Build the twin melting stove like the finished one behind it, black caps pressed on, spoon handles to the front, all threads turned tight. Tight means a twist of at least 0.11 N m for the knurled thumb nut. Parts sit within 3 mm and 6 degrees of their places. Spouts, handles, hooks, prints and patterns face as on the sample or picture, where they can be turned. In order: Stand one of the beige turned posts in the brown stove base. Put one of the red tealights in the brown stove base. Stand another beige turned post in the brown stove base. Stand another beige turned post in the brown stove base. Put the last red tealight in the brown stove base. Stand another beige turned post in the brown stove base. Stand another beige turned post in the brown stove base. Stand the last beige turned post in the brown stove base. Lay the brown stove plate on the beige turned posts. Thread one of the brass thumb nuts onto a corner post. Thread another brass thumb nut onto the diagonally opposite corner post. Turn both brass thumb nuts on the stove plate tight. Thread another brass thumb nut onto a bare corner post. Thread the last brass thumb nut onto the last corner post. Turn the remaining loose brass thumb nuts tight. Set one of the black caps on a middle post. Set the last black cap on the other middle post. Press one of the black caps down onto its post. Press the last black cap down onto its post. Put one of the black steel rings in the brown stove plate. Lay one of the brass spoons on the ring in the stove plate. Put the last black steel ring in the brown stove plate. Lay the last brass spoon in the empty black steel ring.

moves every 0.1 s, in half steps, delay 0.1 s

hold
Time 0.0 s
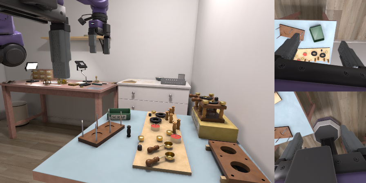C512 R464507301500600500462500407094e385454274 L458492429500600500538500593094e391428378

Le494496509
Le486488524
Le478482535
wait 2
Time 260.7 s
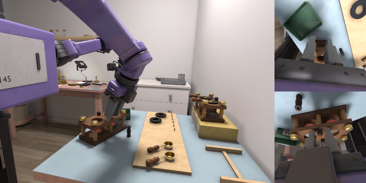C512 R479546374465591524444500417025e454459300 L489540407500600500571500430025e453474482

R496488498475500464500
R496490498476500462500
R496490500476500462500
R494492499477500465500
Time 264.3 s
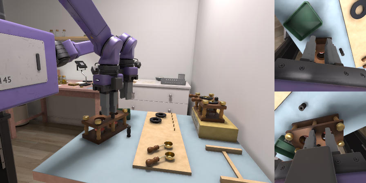C512 R478544373500600500444500417025e441442315 L489540407500600500571500430025e453475482

R518506528
R511514518
R506522507
R502524501
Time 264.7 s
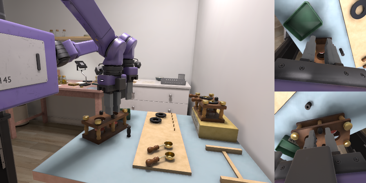C512 R480546377500600500444500417025e442444318 L489540407500600500571500430025e453475482

R498520499e510508502
R498514499e507506499
hold
hold
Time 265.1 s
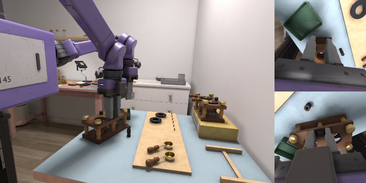C512 R480549377500600500444500417025e444445319 L489540407500600500571500430025e453475482

hold
R500500500500500500475
hold
hold
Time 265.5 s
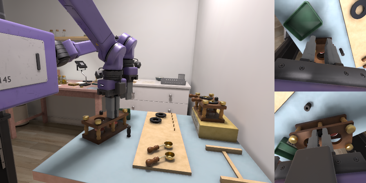C512 R480549377500600500443500418012e444446319 L489540407500600500571500430025e453475482

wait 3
R500498500
R500496500
R500494500
R500492500
hold
hold
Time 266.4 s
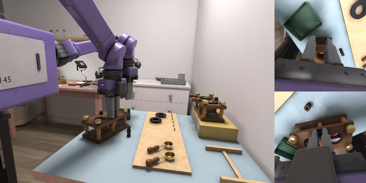C512 R480548377500600500444500417012e444445319 L489540407500600500571500430025e453475482

hold
hold
R500502500
R500504500
R500506500
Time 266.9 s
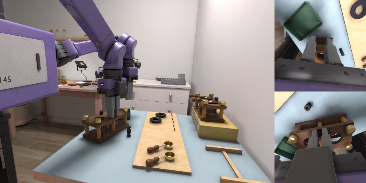C512 R480548377500600500444500417012e443445319 L489540407500600500571500430025e453475482

R500504500500500500513
hold
hold
hold
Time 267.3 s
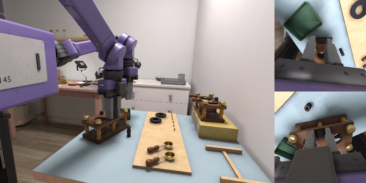C512 R480549377500600500443500417025e444445319 L489540407500600500571500430025e453475482

R498498499 L504500500500500500538
R498486499 L529502496
R502470496500496500500 L559502492500498500500
R517456477500484500500 L598504488
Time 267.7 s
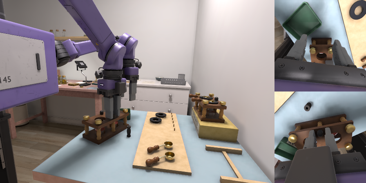C512 R480548377500600500444500417025e444445319 L491540407500600500571500430063e453475481

R533452453500470500500 L624508485500496500500e552502445
R547462432500458500500 L640514483e559512435
R553478423500452500500 L638524483e558518432
R554490421500448500500 L610536487501498498500e548526443
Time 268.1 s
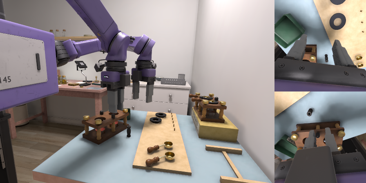C512 R485541370500600500457500410025e443444312 L510541404499600500573501431063e461474474

R553498423500448500500 L572544492e534526461
R552500425498448499500 L537536497e518520480
R549500428498448499500
R549500428498448499500
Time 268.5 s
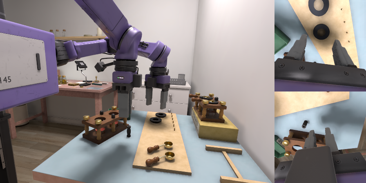C512 R493540358500600500484500401025e446447300 L521547403499600501573501432063e467478466

R549500428500450500500e513536438
R550500426500450500500e513538440
R551502424500450500500e510540441
R554508421500448500500e509542447
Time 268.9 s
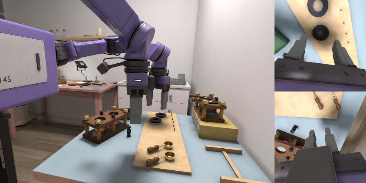C512 R501540347500600500512500401025e449453291 L522548403500600500573500432063e467478465

R553518423500450500500e511546452 L500500500
R542534438500456500500
R531544457498464499500
R515538476498476499500
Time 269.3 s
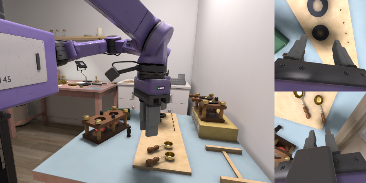C512 R509543336500600501536501407025e450460283 L522548403500600500573500432063e467478465

hold
hold
hold
hold
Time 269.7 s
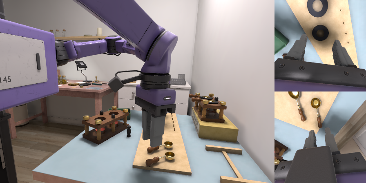C512 R511547333500600500545500411025e452463281 L522548403500600500573500432063e468478465

R500500500
L500522500
L501562498
L500586500
L500582500
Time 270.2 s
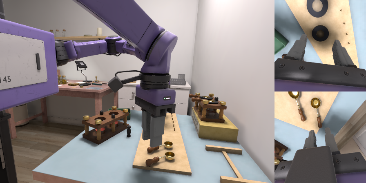C512 R511547333500600500545500411025e452463281 L522550403500600500573500432063e468479465

L500556500
L498530499
hold
hold
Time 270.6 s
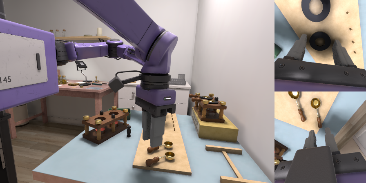C512 R511547333500600500545500411025e452463281 L522561403500600501573501432063e469483464

L500502500
hold
L500500500500500500475
L500500500
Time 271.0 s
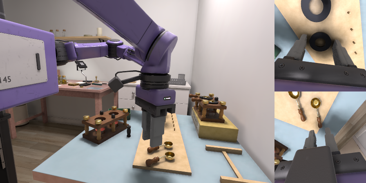C512 R511547333500600500545500411025e452463281 L522562403500600500573500432063e469484464

hold
hold
L500478500e498500504
L500440500
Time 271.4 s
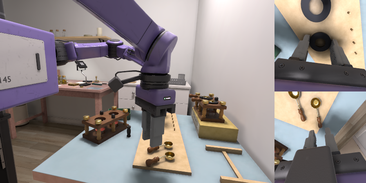C512 R511547333500600500545500411025e452463281 L522562403500600500573500432051e469484464

L491402496
L472378489
L439390478
L404422469e471456524
